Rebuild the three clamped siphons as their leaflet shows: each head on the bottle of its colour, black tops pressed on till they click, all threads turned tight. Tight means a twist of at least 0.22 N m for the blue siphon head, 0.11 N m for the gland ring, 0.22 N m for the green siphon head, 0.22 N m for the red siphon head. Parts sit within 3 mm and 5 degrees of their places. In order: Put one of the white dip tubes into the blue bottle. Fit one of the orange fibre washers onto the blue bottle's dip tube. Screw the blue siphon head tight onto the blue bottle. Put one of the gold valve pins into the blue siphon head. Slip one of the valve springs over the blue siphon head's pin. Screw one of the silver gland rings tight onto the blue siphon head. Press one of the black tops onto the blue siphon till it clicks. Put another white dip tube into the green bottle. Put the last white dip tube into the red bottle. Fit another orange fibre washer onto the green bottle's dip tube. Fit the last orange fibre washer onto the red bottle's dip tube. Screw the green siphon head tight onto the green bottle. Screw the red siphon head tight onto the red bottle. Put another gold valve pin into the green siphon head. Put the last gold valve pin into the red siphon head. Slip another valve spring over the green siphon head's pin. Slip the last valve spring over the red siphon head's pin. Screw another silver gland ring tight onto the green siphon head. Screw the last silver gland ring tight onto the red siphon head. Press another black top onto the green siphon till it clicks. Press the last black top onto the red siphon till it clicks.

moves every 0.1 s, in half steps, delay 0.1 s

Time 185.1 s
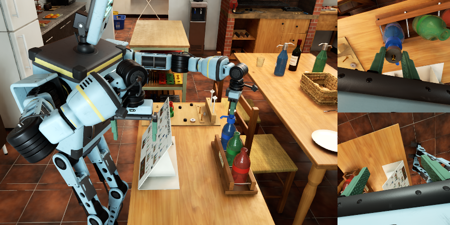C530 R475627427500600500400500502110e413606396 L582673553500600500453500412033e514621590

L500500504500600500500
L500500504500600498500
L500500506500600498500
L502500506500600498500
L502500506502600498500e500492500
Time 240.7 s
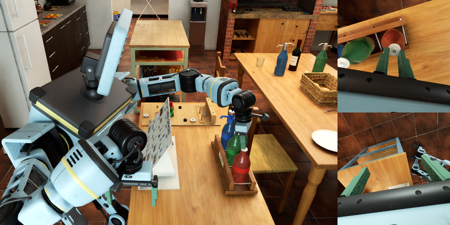C530 R477648382500600500400500502110e419628346 L584678492515599494458500409019e525629553

L445484588500478502500e474488598
Re498494502 L440488594500474504500e466490600
L438490595502472504500e460494597
Re504506500 L436498595502474504500
L440488594500474502500
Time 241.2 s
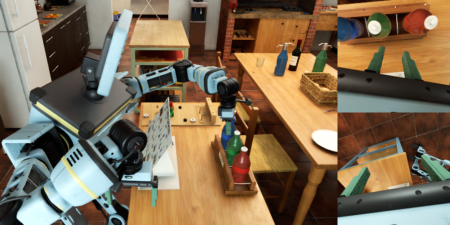C530 R477648382500600500400500502110e419627346 L569674514514599497478500403038e517627578

L438502597502472506500
L438498597500472504500
L438500595500474504500
L438502595500474504500e430520573
L438504593500474504500
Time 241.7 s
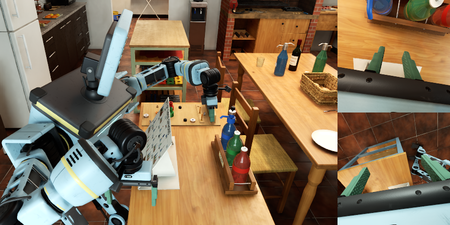C530 R477648382500600500400500502110e419628346 L552673540512599500502500400038e502632601

L438506595502472504500
L438506595502472504500
L440508594500474502500
L440510596500474502500
L440512594500474504500
